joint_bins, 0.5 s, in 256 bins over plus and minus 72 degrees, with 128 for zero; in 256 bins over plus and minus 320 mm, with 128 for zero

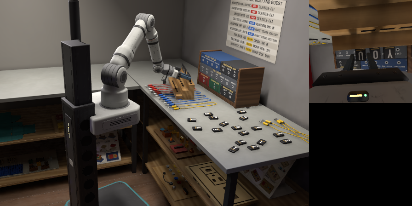R joints -27 49 104 70 -58 -27, 711 129 135, 81 -48 -34, 51 86 -1, 37. Torso joints 519. Base. Camera -741 -1426 796, 56 74 -38, 81 -59 3

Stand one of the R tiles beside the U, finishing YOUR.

126 125 131 130 127 128 81 128 128 128 128
